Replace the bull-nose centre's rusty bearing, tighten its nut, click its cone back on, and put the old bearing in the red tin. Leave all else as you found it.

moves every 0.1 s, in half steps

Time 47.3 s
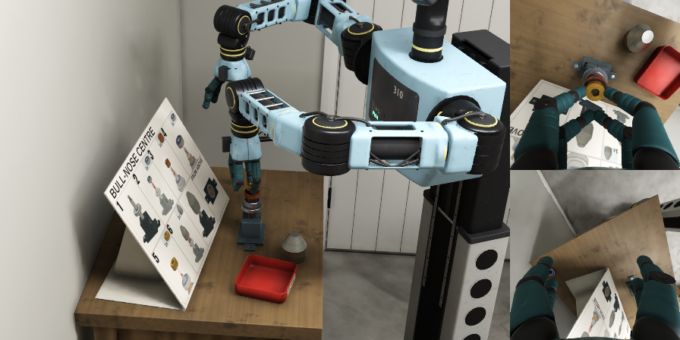C531 R491725702500600500586500449112t519434631i519566631m481566631r481434631e545678756 L499740637500600500520500402019t518517630i519483631m481493627r481505627e538677571

L503498503500526500500t500501500i500499500m500499500r500501500
L504500506500548500500t500503500i500497500m500497500r500503500
L504500512500584500500t500504500i500496500m500496500r500504500
L506500517500618500500
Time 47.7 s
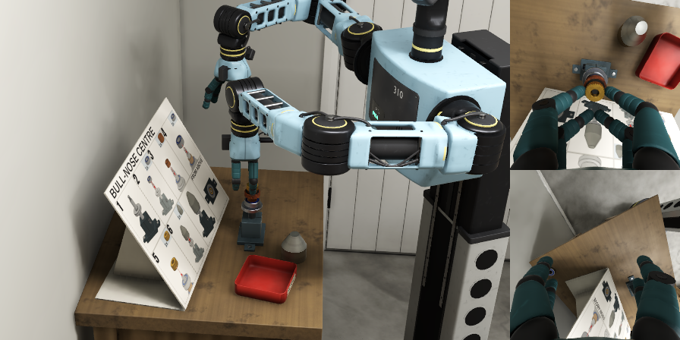C531 R491725702500600500586500449112t519434631i519566631m481566631r481434631e545678756 L499740638500600500497500400025t518521631i519479632m481491627r481507627e537678572

L511498520500644500500t500501500
L515498521500654500500t500499500i500499499m500494501r500507501
L521498517500658500500t500499500m500492502r500510502
L524500514500660500500t500500501m500491503r500510503
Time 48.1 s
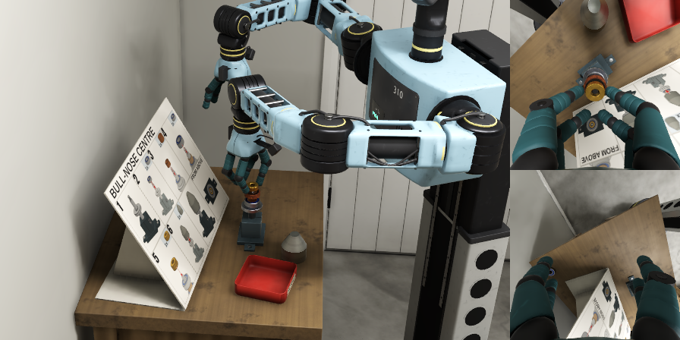C531 R491725702500600500586500449112t519434631i519566631m481566631r481434631e545678756 L501740641500600500426500432027t518521631i519477631m481485628r481514628e537678574

L527500509500660500500r500508503
L527500502500660500500t500501500m500496502r500505502
L528498496500660500500m500497501r500503501
L527498492500660500500
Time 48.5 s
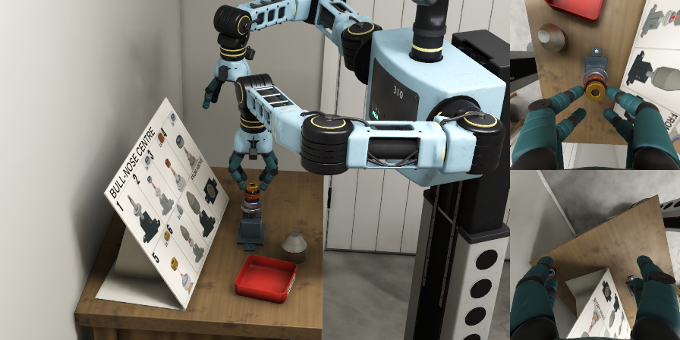C531 R491725702500600500586500449112t519434631i519566631m481566631r481434631e545678756 L504741643500600500400500502028t518522631i519477631m481479631r481521631e537678573

L525498486500660500500
L522500483500660500500r500501500
L517500479500660500500
L514500476500660500500
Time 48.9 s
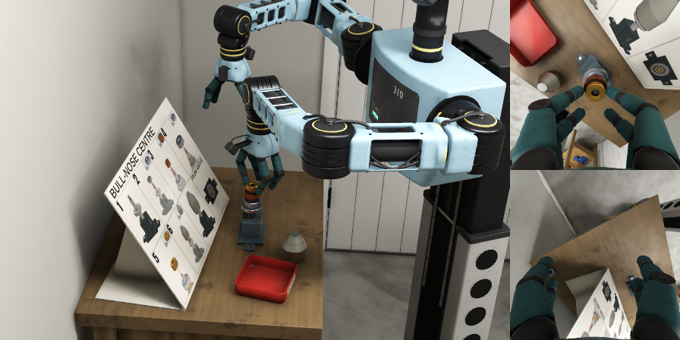C531 R491725702500600500586500449112t519434631i519566631m481566631r481434631e545678756 L508741640500600500447500585029t518522631i519477631m481478631r481522631e538679570

L508498475500660500500
L504498474500652500500
L501498481500612500500
L501498487500564500500
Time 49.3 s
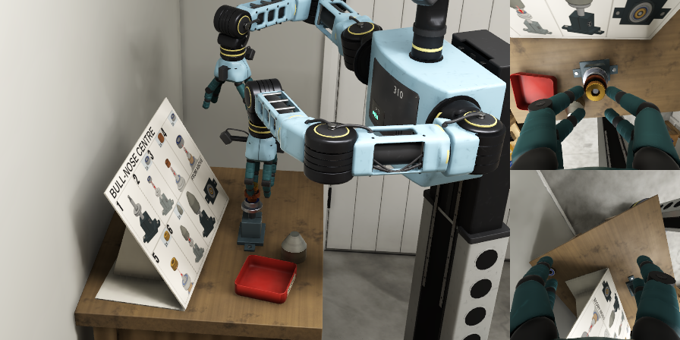C531 R491725702500600500586500449112t519434631i519566631m481566631r481434631e545678756 L508740637500600500525500597029t518522631i519477631m481478631r481522631e538679566

hold
hold
hold
L503500499
Rt500506500i500494500m500494500r500506500 L503500499500500500500t500496500i500505500m500505500r500496500
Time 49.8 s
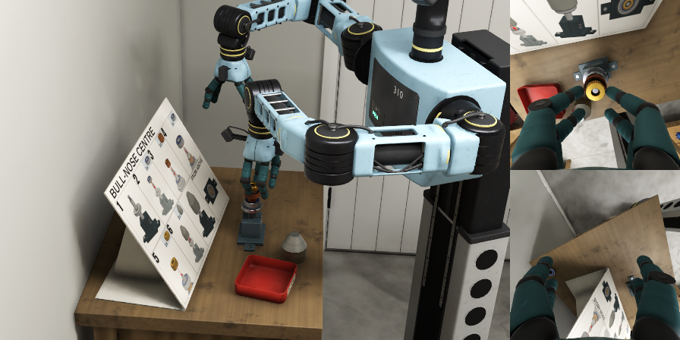C531 R491725702500600500586500449112t519434631i519566631m481566631r481434631e545678756 L508740636500600500536500593029t518522631i519477631m481478631r481522631e538679566

Rt500512500i500488500m500488500r500512500
Rt500512500 Lt500496500i500505500m500505500r500496500
Rt500511500i500489500m500489500r500511500 Lt500501500i500505500m500504500r500496500
Rt500511500i500489500m500489500r500511500 Lt500497499i500505499m500504499r500496499
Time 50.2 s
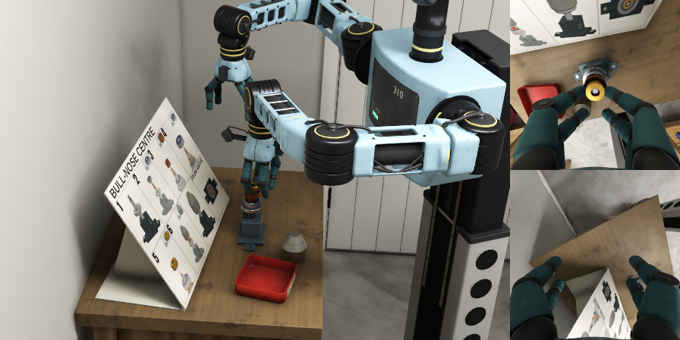C531 R491725702500600500586500449090t519447631i519554631m481554631r481446631e545678756 L508740636500600500536500593022t518520631i519481631m481483631r481518631e538679566

Rt500511500i500489500m500489500r500511500 Lt500490496i500515494m500513494r500487495
Rt500511500i500489500m500489500r500511500 Lt500484494i500523490m500521490r500479491
Rt500511500i500489500m500489500r500511500 Lt500483493i500525488m500520489r500480490
Rt500511500i500489500m500489500r500511500 Lt500483493i500525488m500514493r500486493
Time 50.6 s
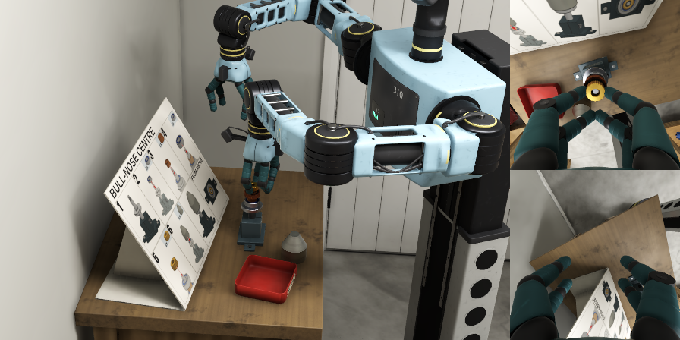C531 R491725702500600500586500449064t519461631i519541632m481541632r481459632e545678756 L508741636500600500536500593019t518518630i519483631m481495626r481506627e538679566

Rt500512500i500489500m500489500r500511500
Rt500512500i500489500m500489500r500511500 Lt500483494i500526488m500512494
Rt500506500i500489500m500489500r500511500
Rt500504499i500494499m500494499r500506499
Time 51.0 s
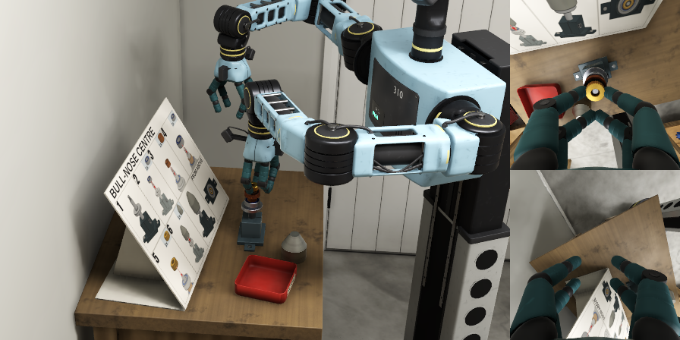C531 R491725702500600500586500449038t519475632i519529632m481529632r481471632e545678756 L508741636500600500536500593018t518518630i519483631m481495626r481506627e538679566

Rt500502499i500498499m500498499r500502499
Rt500506498i500494498m500494498r500506498 L504498500500492500500
Rt500500501i500499500m500499500r500501500 L504498506500454500500
Rt500504499i500492498m500492498r500508498 L506498513500410500500
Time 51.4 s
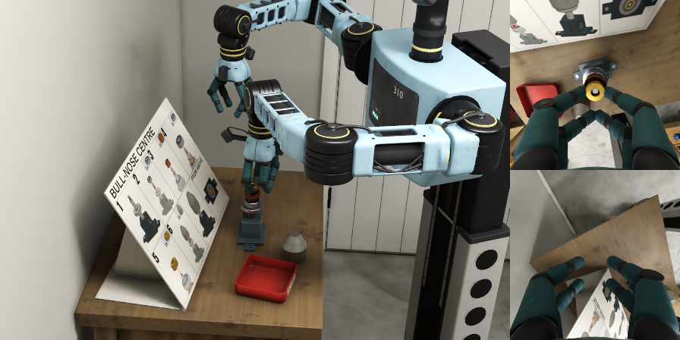C531 R491725702500600500586500449029t519479630i519524630m481524630r481476630e545678756 L508741637500600500531500595018t518518630i519483631m481495626r481506627e538679566

Rt500498501i500500501m500500501r500500501 L503498519500376500500
L500498522500358500500
L495498522500352500500
L492498520499350502500
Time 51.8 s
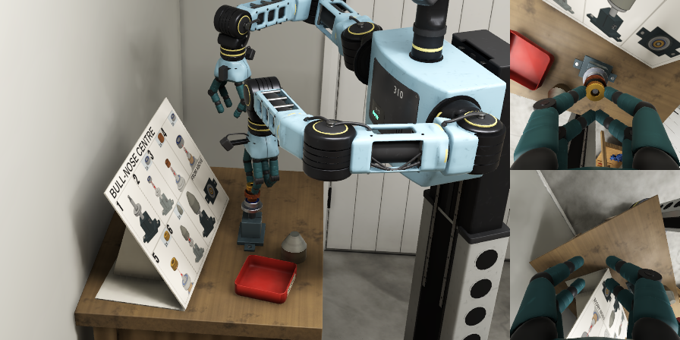C531 R491725702500600500586500449030t519477631i519523631m481523631r481477631e545678756 L508741640501600500461500592018t518517630i519483631m481495626r481506627e538679569

L487498516499348502500
L484498513499348502500
L482498508501348503500
L480498502501350503500
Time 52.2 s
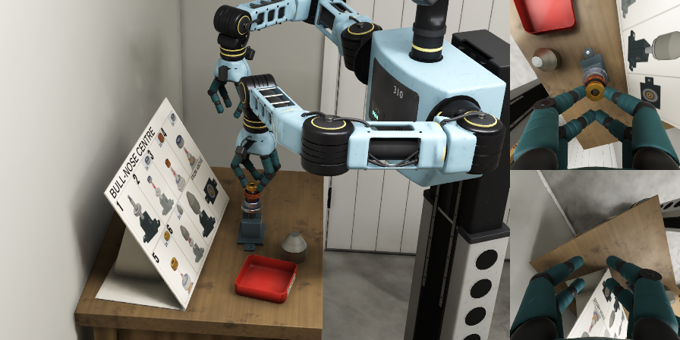C531 R491725702500600500586500449030t519477631i519523631m481523631r481477631e545678756 L505740643500600500406500534018t518518630i519483631m481495626r481506627e537678573

L479498498501350503500
L479498494500350500500
L481498488500348500500
L483498484500348500500
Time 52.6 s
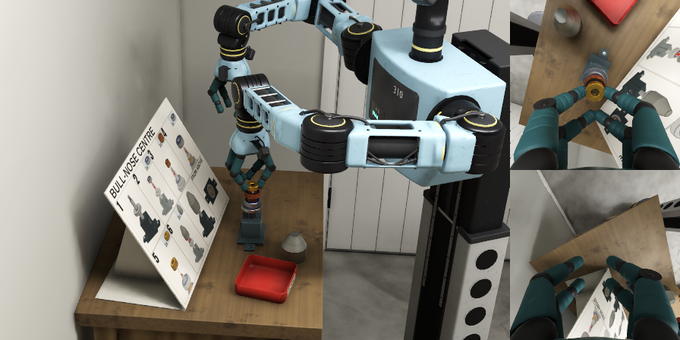C531 R491725702500600500586500449030t519477631i519523631m481523631r481477631e545678756 L502740642500600500411500454018t518517630i519483631m481495626r481506627e537678574

L486498481500348500500
L491498479500350500500
L496498477500350500500
L499498476499358502500
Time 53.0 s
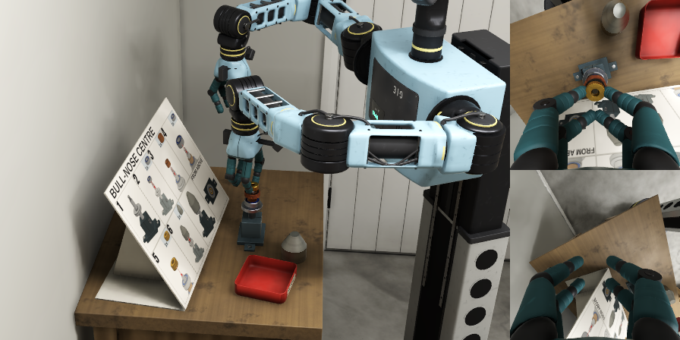C531 R491725702500600500586500449030t519477631i519523631m481523631r481477631e545678756 L499740639500600500474500403018t518517630i519483631m481495626r481506627e537677573

L503494482499396502500
L503492488500440500500
L504492495500474500500
L503496497
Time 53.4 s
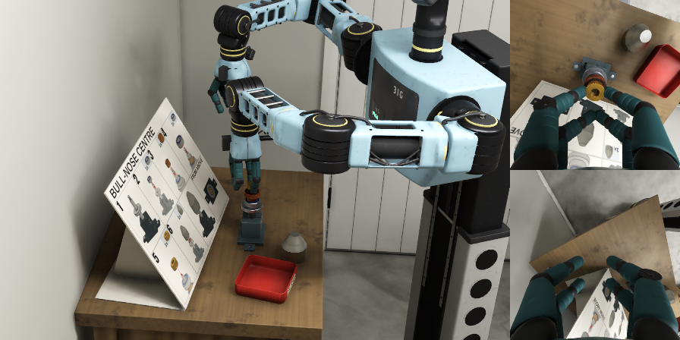C531 R491725702500600500586500449030t519477631i519523631m481523631r481477631e545678756 L499740637500600500519500402018t518517630i519483631m481495626r481506627e538676571

hold
hold
hold
R512504455 L503482499
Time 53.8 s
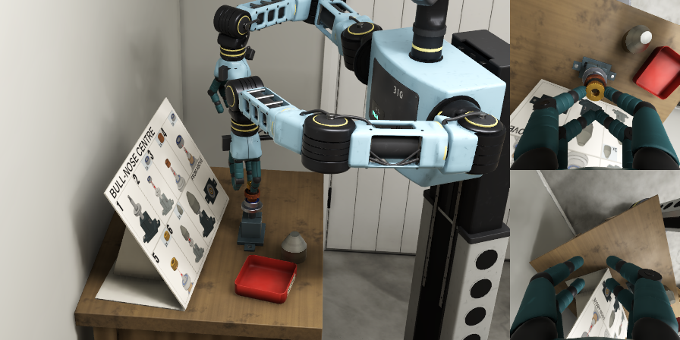C531 R491725702500600500586500449030t519477631i519523631m481523631r481477631e545678756 L499740637500600500520500402018t518517630i519483631m481495626r481506627e538676571

R520508413 L503468493502500501500
R526514377 L504460463506500500500
R528514362 L507464425513500499500t501484494i499527487
R530516357 L507474388519500497500
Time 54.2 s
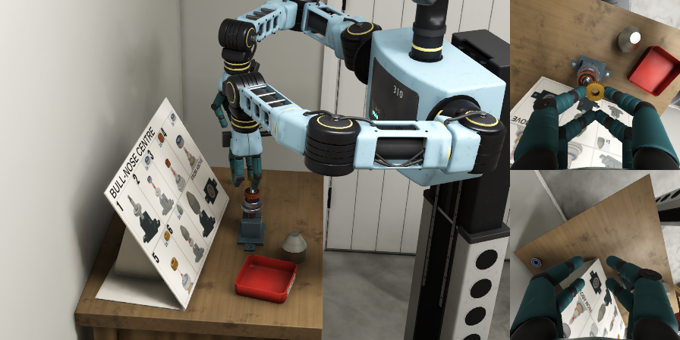C531 R494728684500600501586500449031t519477631i519523631m481523631r481477631e533680751 L500734631500600504520504402018t519517630i519483631m481495626r481506627e539674565

R531514355 L509484366523500496500
R532516358e396526410 L510492353525500497500
R531516359e402526400 L512496349525500497500
R530516361 L512498347527500498500
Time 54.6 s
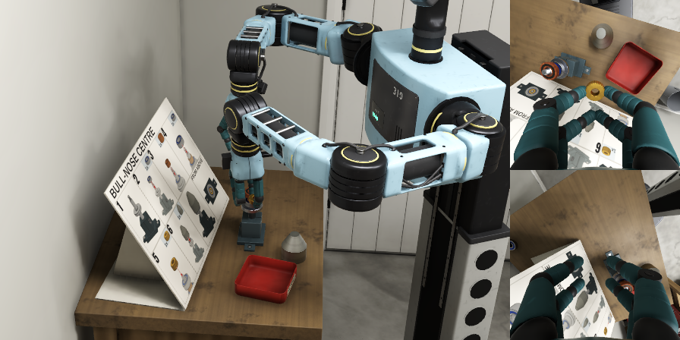C531 R499730662500600501586500449031t519477631i519523631m481523631r481477631e516685737 L501733609501598517520517404018t519517630i519483631m481495626r481506627e548677543

R530516361 L512500347525500497500
R530524368497498501500 L513500346526500495500
R527534381 L510500347525500497500
R520548420 L512500347525500497500
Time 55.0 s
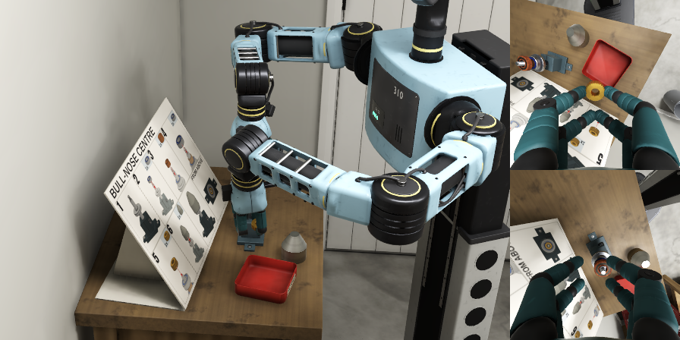C531 R503734641500600501587500450031t519477631i519523631m481523631r481477631e505690719 L502733585502595532521530407018t519517630i519483631m481495626r481506627e562680526

R512556455 L511500356525500497500
R506556485 L510500396518500499500
R503548499 L506498442
R501532503
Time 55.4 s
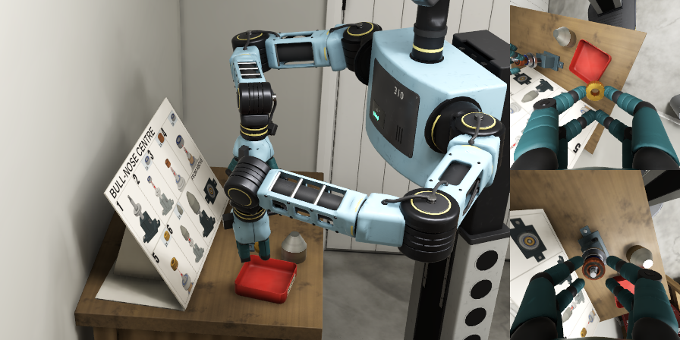C531 R504743637500600500587500450031t519477631i519523631m481523631r481477631e503694714 L503733569503591541521539410018t519517630i519483631m481495626r481506627e573683519

hold
R501506503500500500500
hold
hold
hold
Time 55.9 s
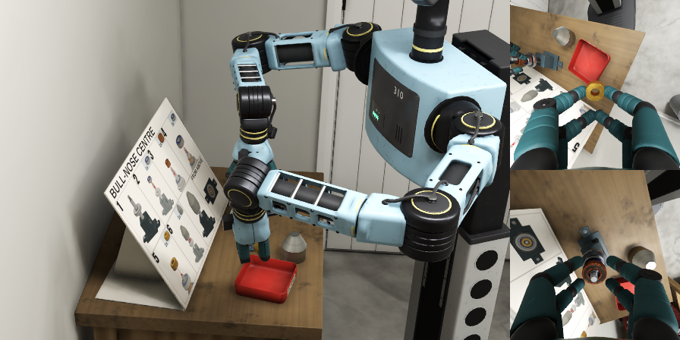C531 R504744638500600500587500450031t519477631i519523631m481523631r481477631e504695714 L503733569503591541521539410018t519517630i519483631m481495626r481506627e573683519

hold
R501500503 L500498504
R500500504
L500498504
hold
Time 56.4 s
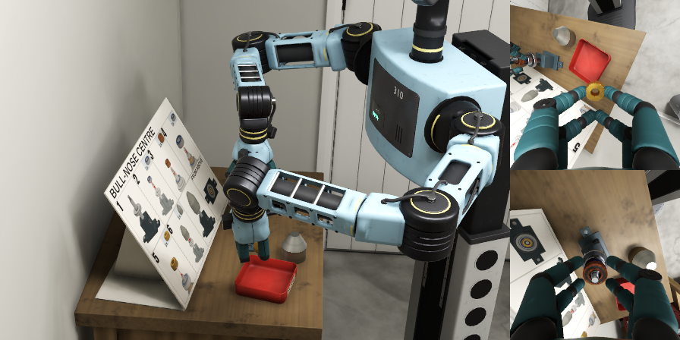C531 R504744638500600500587500450031t519477631i519523631m481523631r481477631e504695714 L503733569503591540521539410018t519517630i519483631m481495626r481506627e573683519

hold
R502498501
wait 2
Rt500512500i500488500m500488500r500512500 Li501527487
Rt500504499i500494499m500494499r500506499 Li501527487
Rt500504500i500496500m500496500r500504500 Lt499485494i501527486
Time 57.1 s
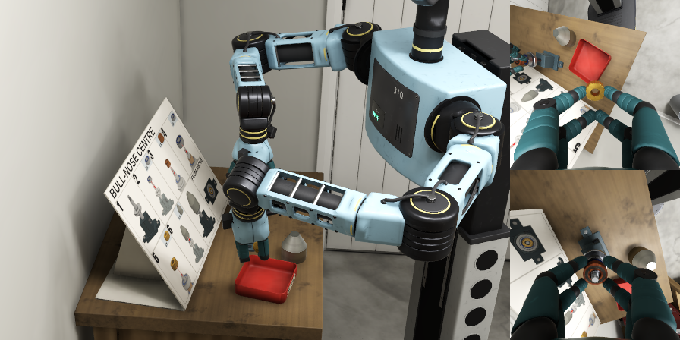C531 R504744638500600500587500450018t519483631i519517631m481517631r481483631e504694714 L503733569503591540521539410018t519517630i519483631m481495626r481506627e573683519

Rt500505500i500494500m500494500r500506500 Li501527486
Rt500504500i500495500m500495500r500505500 Li501527487
Ri500495500m500495500r500503500 Li501527487
Rt500506498i500492497m500492497r500508497 Lt500484494i501527487
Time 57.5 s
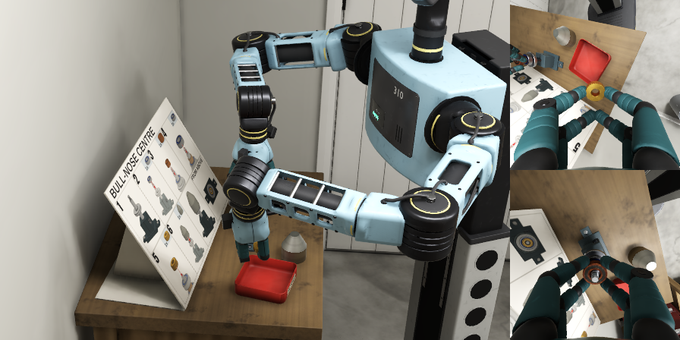C531 R504744638500600500587500450013t519485631i519515632m481515632r481485632e504694714 L503733569503591540521539410018t518518630i519483631m481495626r481506627e573683519

Rt500510496i500485494m500485494r500516494 Li501527487
Rt500514494i500479490m500479490r500522490 Li501527487
Li501527487
Li501527487
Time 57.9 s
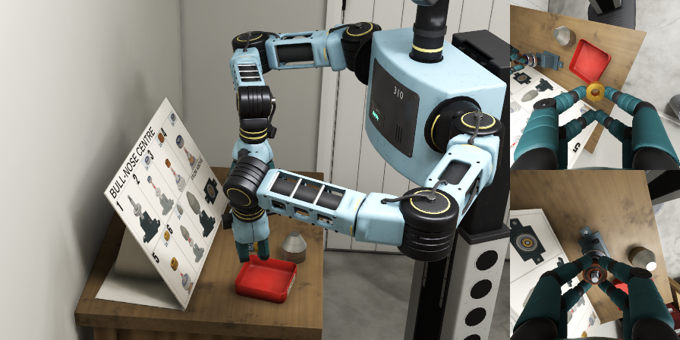C531 R504744638500600500587500450006t520489630i519512631m481512631r481488631e504695714 L503733569503591540521539410018t518518630i519483631m481495626r481506627e573683519

Rr500519491 Li501527487
Li501527487
Li501527487
Li501527487
Li501527487
Li501527487
R502484501 Li501527487
R502460501 Li501527487
R505440489 Li501527487
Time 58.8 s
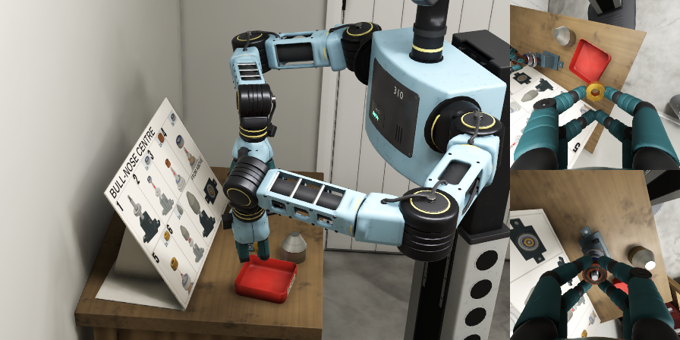C531 R504742638500600500587500450006t520489630i519512631m481512631r481488631e504694714 L503733569503591540521539410018t518518630i519483631m481495626r481506627e573683519

R508434469497500503500 Li501527487
R515448437494500504500 Li501527487
R521474407490500504500 Li501527487
R524504387487500506500e482500402 Li501527487
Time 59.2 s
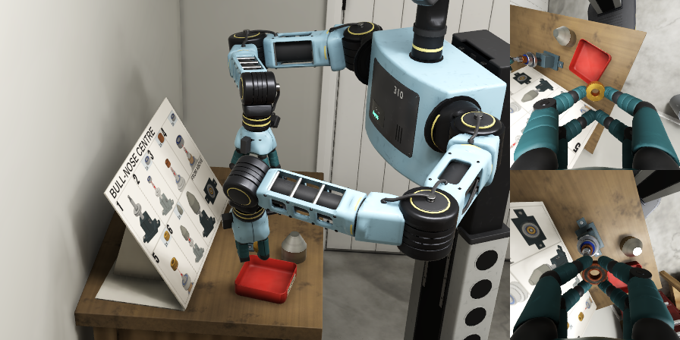C531 R505734630498600498587500450006t520489630i519512631m481511630r481488631e501691706 L503733569503591540521539410018t518518630i519483631m481495626r481506627e573683519

R527532379486500507500e489514400 Li501527487
R528554382486500507500 Li501527487
R528572388486500507500 Li501527487
R526582394486500507500 Li501527487
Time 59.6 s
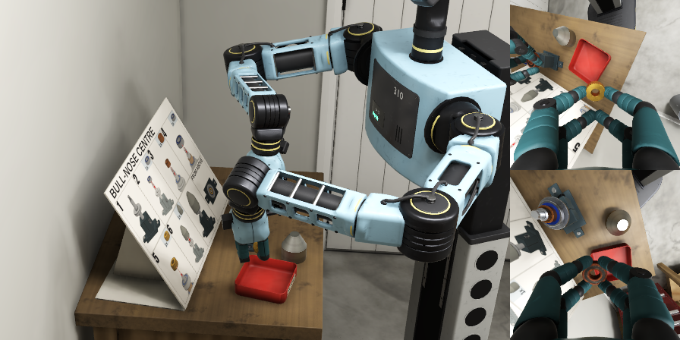C531 R509741611495600492587500450006t520489630i519512631m481511630r481488631e500694691 L503733569503591540521539410018t518518630i519483631m481495626r481506627e573683519

R525586396486500507500 Li501527487
R522574414489500506500 Li501527487
R514548445491500505500 Li501527487
R508524475 Li501527487
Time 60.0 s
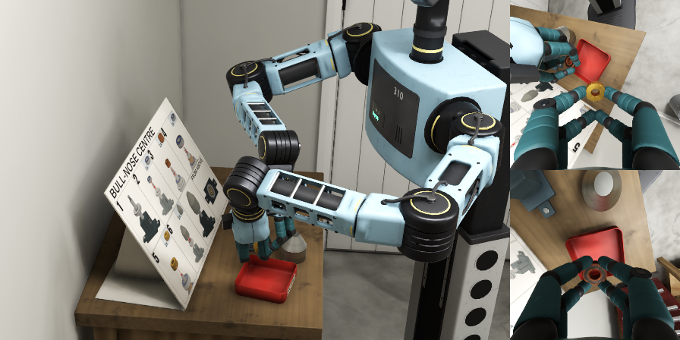C531 R512753596492599487586500450006t520489630i519512631m481511630r481488631e502700679 L503733569503591540521539410018t518518630i519483631m481495626r481506627e573683519

Li501527487
Li501527487
Li501527487
hold
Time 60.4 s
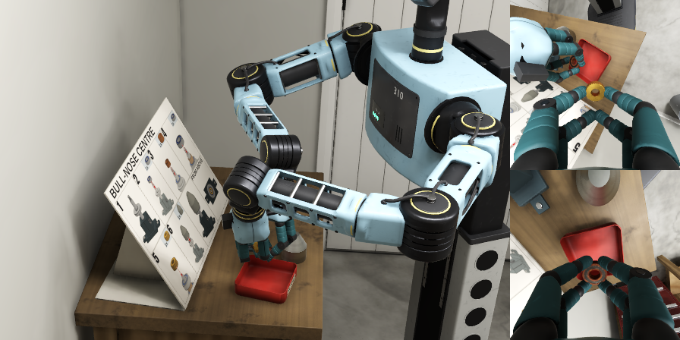C531 R512754595492599485586500450006t520489630i519512631m481511630r481488631e502700678 L503733569503591540521539410018t518518630i519483631m481495626r481506627e573683519

R498514495
R491538485
R486560481
R487574484
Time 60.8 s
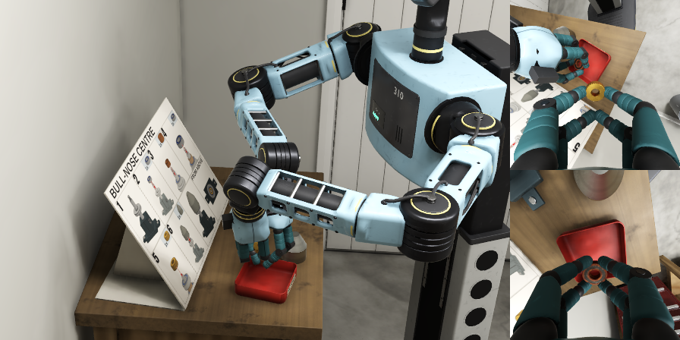C531 R511758593492599486586500450006t520489630i519512631m481511630r481488631e503702677 L503733569503591540521539410018t518518630i519483631m481495626r481506627e573683519

R493570491
R497558497
R500538500 L503498503
hold
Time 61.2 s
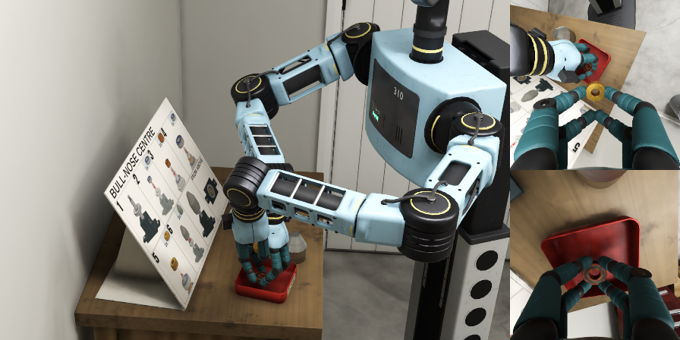C531 R510768592492599486587500450006t520489630i519512631m481511630r481488631e505706675 L503733569503591540521539410018t518518630i519483631m481495626r481506627e573683519

R501508503
hold
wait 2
Ri500482492r500518491
Rt499505498i500489495m500489495r500512495
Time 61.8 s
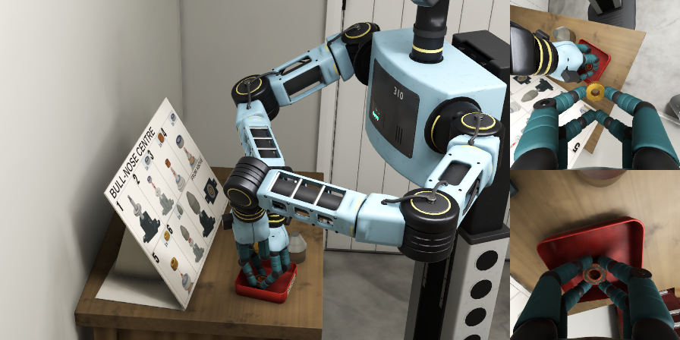C531 R510770592492599485587500450006t520489630i519512631m481511630r481488631e506707676 L503733569503591541521539410018t518518630i519483631m481495626r481506627e573683519

Rt499495501i500502499m500502499r500499499
Rt499488501i500511500m500511500r500490500
Rt499488501i500512500m500512500r500489500
Rt499489501i500512501m500512501r500489500
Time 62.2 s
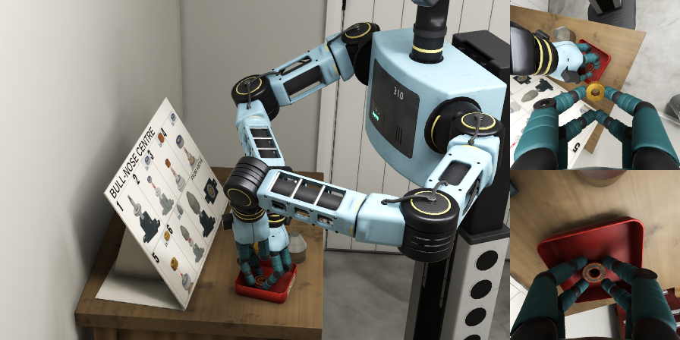C531 R510770592492599485587500450024t519480631i519519631m481519630r481481631e506707676 L503733569503591541521539410018t518518630i519483631m481495626r481506627e573683519

Rt499495500i500505500m500506500r500494500
Rt500499500i500501500m500501500r500498500
R501498503i500499500m500499500r500501500
R501496503
R501494503t500501500
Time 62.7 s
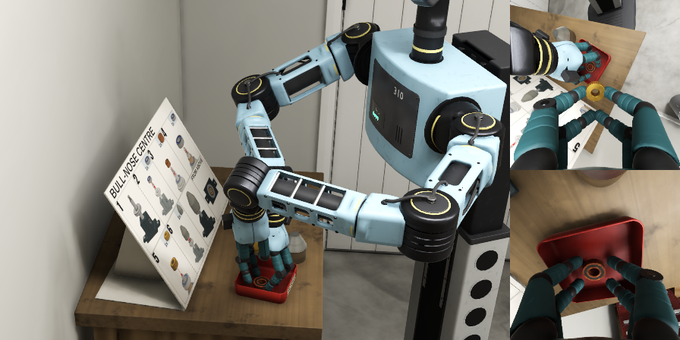C531 R510769592492599485587500450032t519476631i519524631m481524631r481476631e505707676 L503733569503591541521539410018t518518630i519483631m481495626r481506627e573683519

R501490503
R501482503
R502454505
R500422511
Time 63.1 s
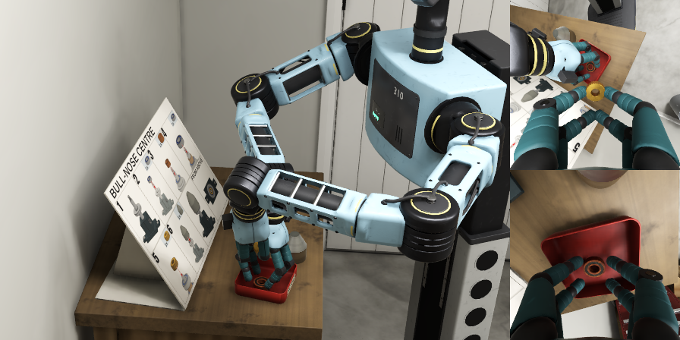C531 R510767592492599485586500450031t519476631i519524631m481523631r481477631e505706676 L503733569503591541521539410018t518518630i519483631m481495626r481506627e573683519

R495400533
R489392560503500499500
R482394586
R480398602505500498500
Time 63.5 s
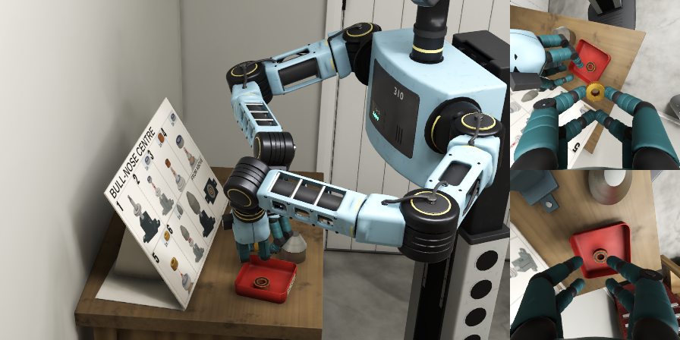C531 R508751599492599485587500450031t519476631i519524631m481523631r481477631e501699683 L503733569503591541521539410018t518518630i519483631m481495626r481506627e573683519

R478406612506500496500
R478414618508500497500e492454598
R475430626508500497500
R474448634509500495500
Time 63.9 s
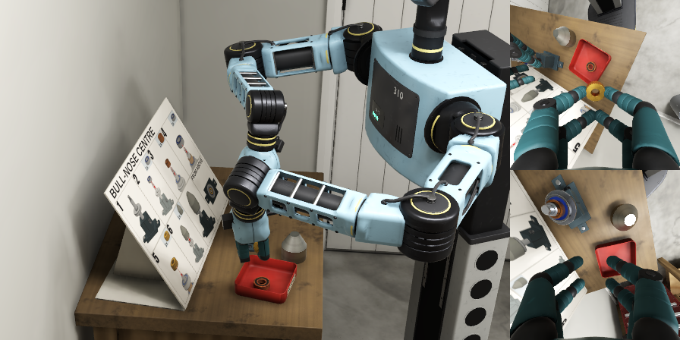C531 R504737616493599488587500450031t519476631i519524631m481523631r481477631e500693699 L503733569503591541521539410018t518518630i519483631m481495626r481506627e573683519

R473468640 Lt500485495i501527486
R474484645509500495500
R473496647509500495500
R473502647509500495500
